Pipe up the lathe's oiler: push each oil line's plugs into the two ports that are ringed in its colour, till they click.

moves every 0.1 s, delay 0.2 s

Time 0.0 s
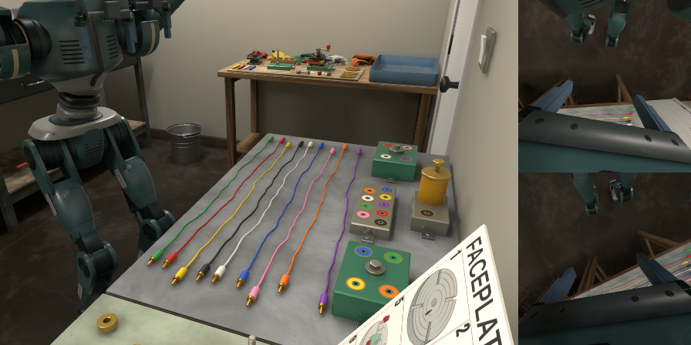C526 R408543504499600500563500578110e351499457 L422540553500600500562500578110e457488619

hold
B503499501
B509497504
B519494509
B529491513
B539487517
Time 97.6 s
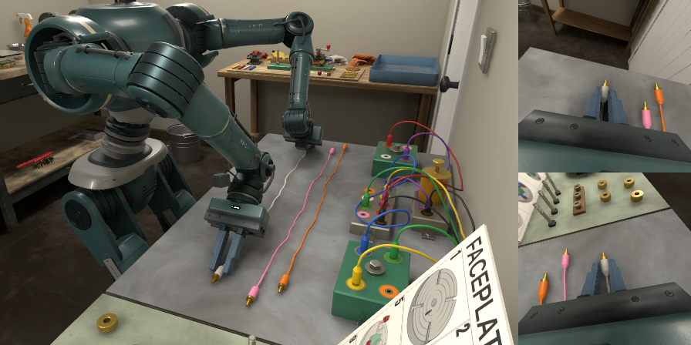C526 R481619392472562426407500536012e468532388 L539619547528560575594501465012e528535560

hold
hold
hold
R501494501502503499500 L503495499496497501500
R503483502505507498500 L504485498494493502500
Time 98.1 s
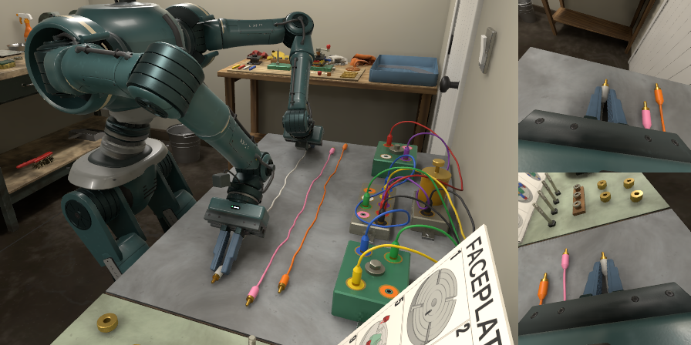C526 R481619392472562426407500536011e468532388 L539619547528560575594501465012e528535560

R507470505508512496500 L505471496491488502500
R511463509510517495500 L505462493489484502500
R517459513511520493500 L508459490487480502500
R521459516512522492500 L511460487486477502500
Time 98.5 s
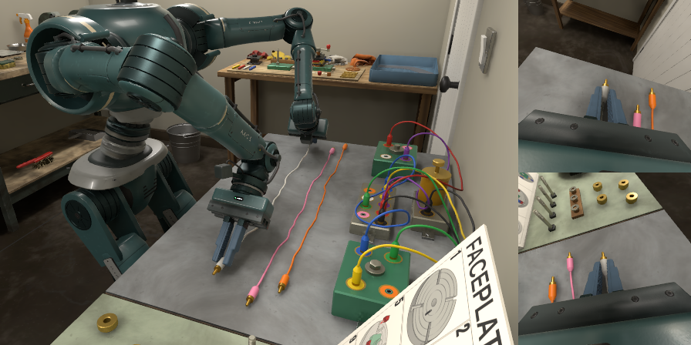C526 R484609395464570438414500550010e463525384 L541609545515570570598500480012e526528568

R523460518512523490500e490481497 L513460485485476500500e493483512
R525461519511523489500 L513461484484477499500e493484510
R527463522509523488500 L515463482484478498500
R530465524509523488500 L517465480485477497500
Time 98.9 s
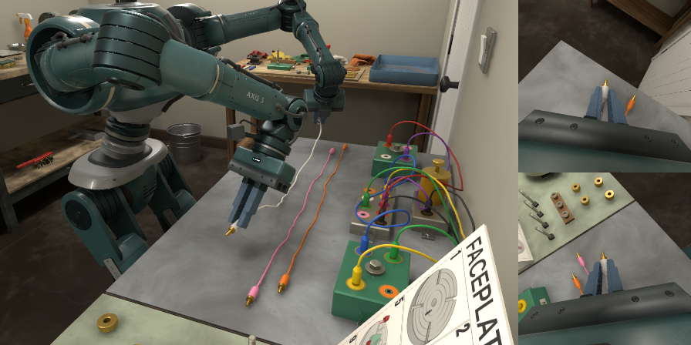C526 R492594401459582461431500572010e458517382 L545594540495582558600500509012e522521574

R533466527508522488500 L519466476486478495500
R536468530507521487500 L521468474487479494500
R538470534505520487500e513487517 L524470472488480494500
R541472536504519488500e516487522 L526473470489480493500
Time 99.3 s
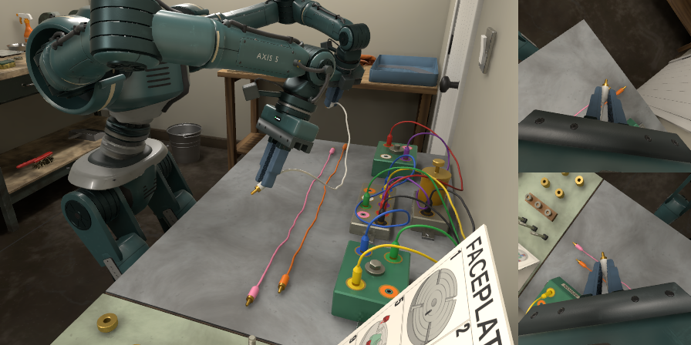C526 R507578413467593486461500592010e460513385 L554578529484593533590500544012e521518574

R543475539503518488500e520489527 L527475467490482492500
R545478540502517488500e521492530 L529478465491483492500
R546481541501517487500e522493533 L530481464490484492500
R547486541501516486500e521495534 L530486465490484490500
